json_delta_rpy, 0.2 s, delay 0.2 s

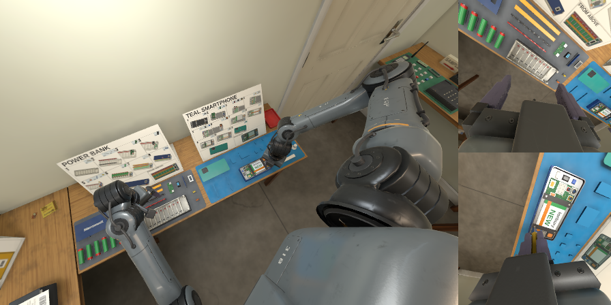R 217 -405 92, 0 0 -100, 100 8 0, 12. L 495 87 221, 0 0 -100, 0 -100 0, 94. Base. Head -52 66. Camera 197 -47 902, 25 -32 -91, -79 -62 0

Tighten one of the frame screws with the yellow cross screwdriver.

{"right": {"position": {"x": 0.1, "y": -0.3, "z": -0.3}, "rotation": {"roll": 0.0, "pitch": 0.1, "yaw": 24.1}, "grip": 0.09}}
